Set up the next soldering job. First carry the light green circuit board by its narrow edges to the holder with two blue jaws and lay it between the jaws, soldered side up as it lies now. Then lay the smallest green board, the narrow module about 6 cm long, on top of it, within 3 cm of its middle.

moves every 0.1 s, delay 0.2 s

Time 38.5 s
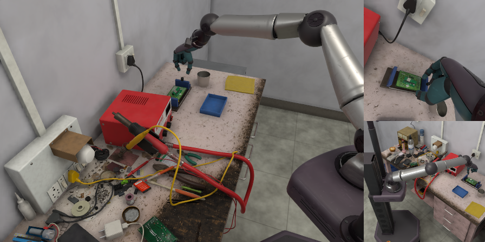C540 R500640499501600500419501559018t515524625i515570625m507543574r490540566l479539560e597573435

hold
hold
hold
hold
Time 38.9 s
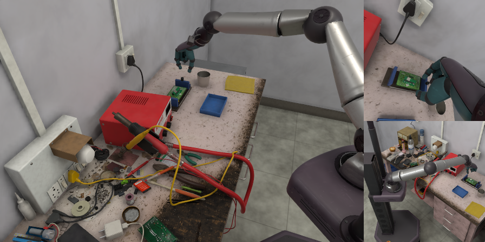C540 R502638498500600500419500559018t515524625i515570625m507543574r490540566l479539560e598571435

hold
hold
hold
hold
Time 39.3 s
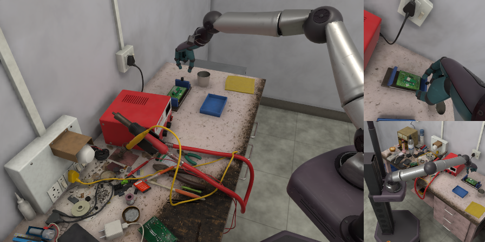C540 R502638498500600500419500559018t515524625i515570625m507543574r490540566l479539560e598571435

hold
hold
hold
hold
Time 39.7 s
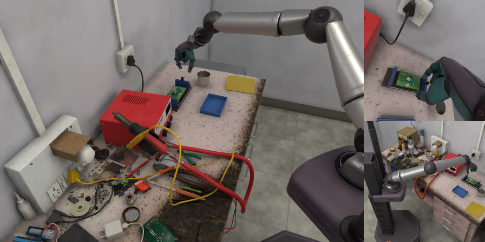C540 R502638498500600500419500559018t515524625i515570625m507543574r490540566l479539560e598571435

done
